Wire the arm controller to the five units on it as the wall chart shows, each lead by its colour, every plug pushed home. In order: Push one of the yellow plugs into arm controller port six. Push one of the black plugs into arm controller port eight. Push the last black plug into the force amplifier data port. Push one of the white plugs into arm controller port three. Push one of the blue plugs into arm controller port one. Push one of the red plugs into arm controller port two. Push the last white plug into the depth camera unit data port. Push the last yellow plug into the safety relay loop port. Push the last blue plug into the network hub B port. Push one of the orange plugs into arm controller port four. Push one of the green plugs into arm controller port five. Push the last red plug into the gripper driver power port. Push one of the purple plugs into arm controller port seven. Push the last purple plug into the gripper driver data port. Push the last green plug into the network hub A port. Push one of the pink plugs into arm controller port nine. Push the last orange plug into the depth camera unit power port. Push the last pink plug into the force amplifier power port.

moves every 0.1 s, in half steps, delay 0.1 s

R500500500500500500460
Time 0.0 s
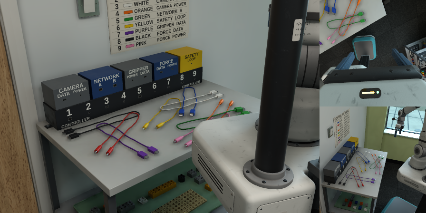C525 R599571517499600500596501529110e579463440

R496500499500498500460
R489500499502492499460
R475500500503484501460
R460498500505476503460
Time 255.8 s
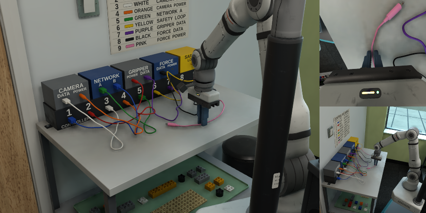C525 R536649521500600499444501583012e564533453

R500498500
R500486500
R500470500500500500507
R499446498501502502500
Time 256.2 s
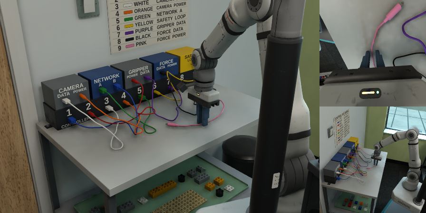C525 R536648522499600499444501583016e564533453

R496428499499504503500
R487426498497512505500
R479442498494520508500
R470460497494526513500
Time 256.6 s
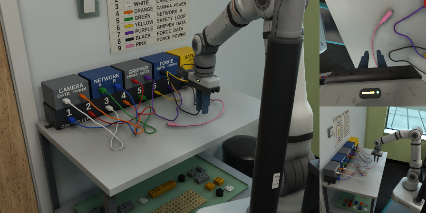C525 R534635521497600498448500585023e567531446

R465474496492532515500
R463488495493534517500
R463498497495534518500
R463506497495534518500
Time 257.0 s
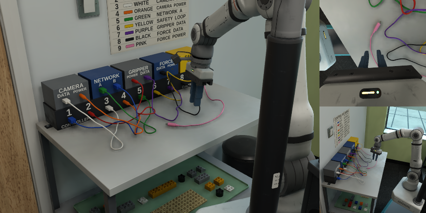C525 R526629521485599495470500595023e567531445

R461508496497536518500
R461514496497536518500
R463518495500534519500
R463522497500534519500
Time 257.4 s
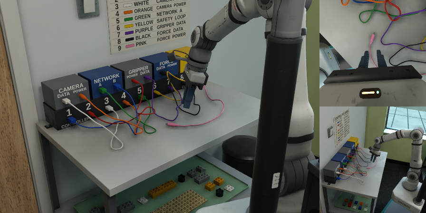C525 R519631520473596498493500600023e567531445

R463524497502532518500
R470524497503528516500
R476522497502524512500
R482518497501518508500
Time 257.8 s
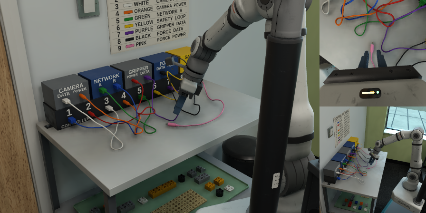C525 R512636519462592506516500599023e567531444

R489516499502510506500
R496510499
hold
R500500500500500500500
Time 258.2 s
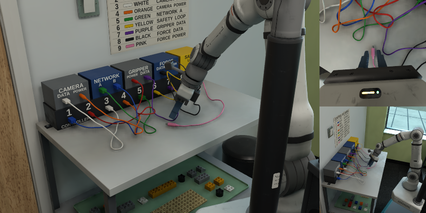C525 R510639519459590511524500597023e566531444

hold
R500500500500502500500
R498508501500504500500
R498518501500506500500
R500524500500508500500
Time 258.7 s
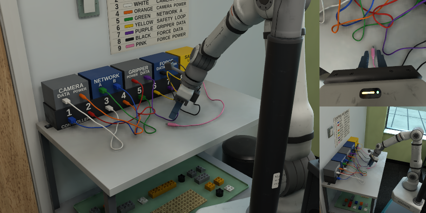C525 R510640519459590511526500597023e566531445

R500526500500510500500
R500526500
R500526500
R502518499
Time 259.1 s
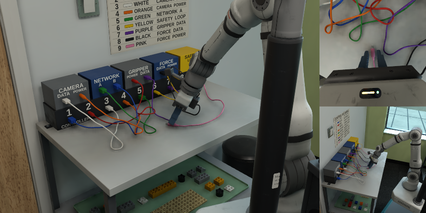C525 R509646519460591513531500595023e564532448

R500512500
hold
hold
hold
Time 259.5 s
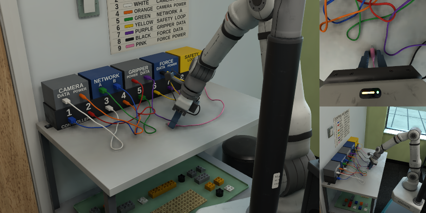C525 R509648519460591513531500595023e564532449

R500500500500500500477
hold
hold
hold
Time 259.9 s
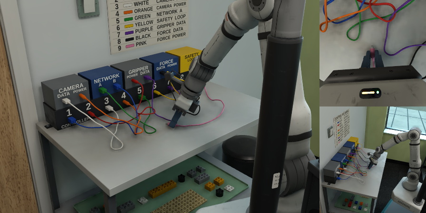C525 R509648519460591513531500595012e564532449

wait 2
R500488500
R501472502
R507446508500504500500
R515428520500506500500
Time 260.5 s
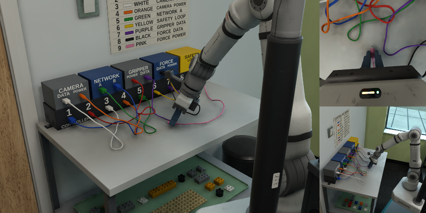C525 R509646519460591513531500595011e565532447

R523418539500512500500
R527420559500518500500
R531430576500524500500
R532442586500528500500
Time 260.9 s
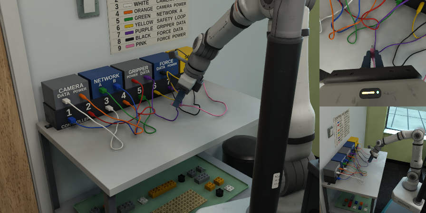C525 R514630527461590517539500592011e568531442

R530454593501532502500
R529462598503534501500
R526474603503534501500
R521484607502534499500
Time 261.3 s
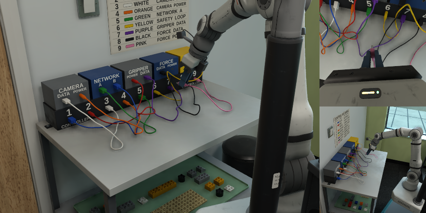C525 R520619546464590525558501581011e568532449

R516494610500530500500
R507502609502526499500
R495512604503520501500
R483520598503514501500
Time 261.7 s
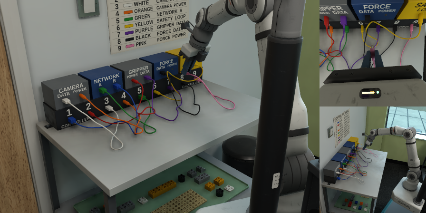C525 R523618571471590532576500565011e564539468

R476524583
R474524563
R479516540
R487510525
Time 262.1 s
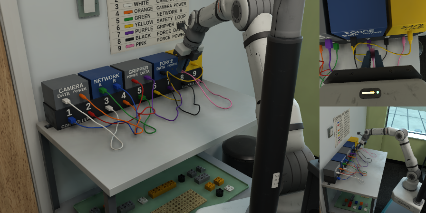C525 R519622586472590534578501562011e560545479

R493504511
hold
hold
hold
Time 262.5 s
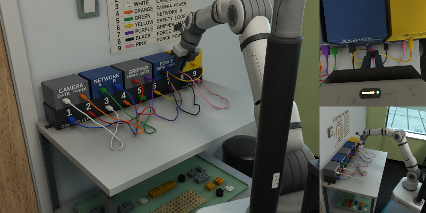C525 R518624589472590534578500562011e559548482

R500500500
R499500503
R496500508
R494498508
R494498508
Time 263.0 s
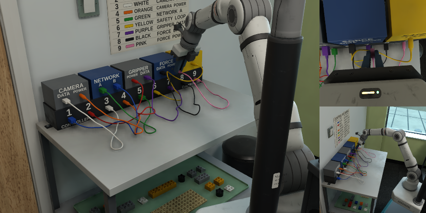C525 R517624590472590534578500562011e559548483

R494498508
R494500508
R492500509
R492498509
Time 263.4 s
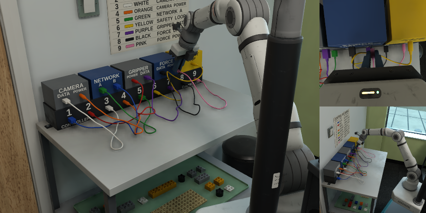C525 R516624592472590534578501562011e558550484

R492498509
R493498511
R491498511
R490498514
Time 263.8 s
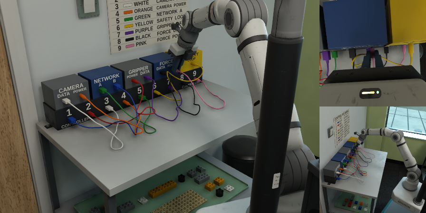C525 R515624593473590533578501562011e557551486

hold
hold
R497500503503500501500
R500500500500500500515
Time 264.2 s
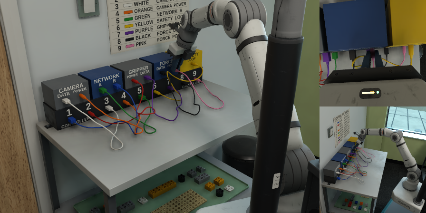C525 R514624593473590533578501562011e557552487

R500500500500500500511
hold
hold
R499496498
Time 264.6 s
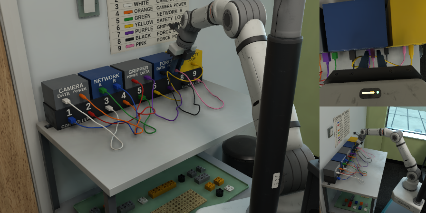C525 R514624594473590533578501562022e557551487

R501488497
R506476494500500500538
R514460483497500499500
R524450471497500497500
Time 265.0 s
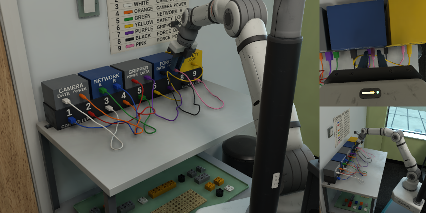C525 R515621593473591533578501562029e557551486

R541458449494500495500
R554476432491500492500
R563496421488500489500
R563510421486500490500
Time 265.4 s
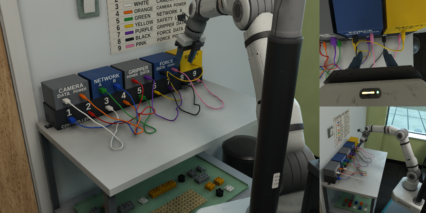C525 R524613581477593529578500562060e561544477

R556522432487498492500
R544526446489498493500
R527524466494500494500
R515518481
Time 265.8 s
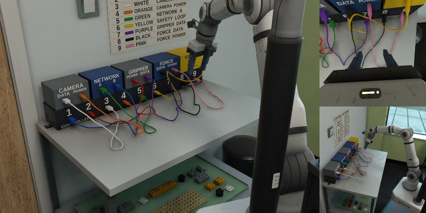C525 R535618568482596521578501563060e566539468

R506510492497500499500
hold
hold
hold
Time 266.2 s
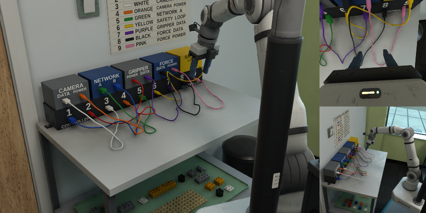C525 R536620567483596520578501563060e566538467

hold
hold
hold
hold
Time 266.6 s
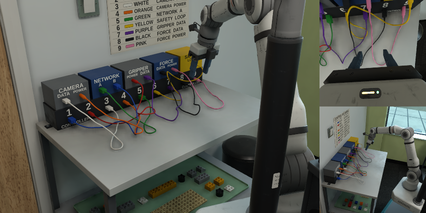C525 R536620567483596520578501563060e566538467

hold
hold
hold
hold
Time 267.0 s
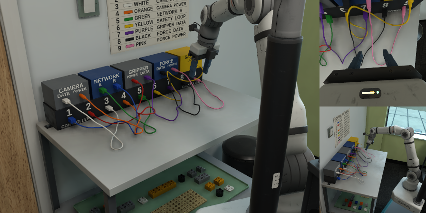C525 R536620567483596520578501563060e566538467

done
